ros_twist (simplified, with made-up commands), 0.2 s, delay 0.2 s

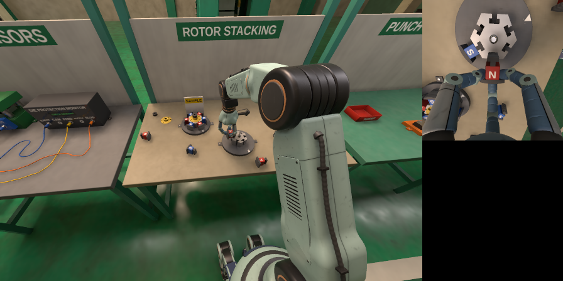R 548 12 101, 0 -7 -100, -84 54 -4, 17, tips 0 -20 146, 16 10 146, -10 5 145. Base. Camera 51 195 639, 64 -12 -76, -18 -98 0

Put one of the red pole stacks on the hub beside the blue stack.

twist: {linear: {x: 0.000, y: -0.001, z: -0.019}, angular: {x: 0.00, y: 0.00, z: 0.00}}
gripper: {position: 0.003}
thumb: {thumb_x: 0.000, thumb_y: 0.000, thumb_z: 0.000}
index: {index_x: 0.000, index_y: 0.000, index_z: 0.000}
middle: {middle_x: 0.000, middle_y: 0.000, middle_z: 0.000}
cmd_vel: {linear: {x: 0.000, y: 0.000}, angular: {z: 0.00}}
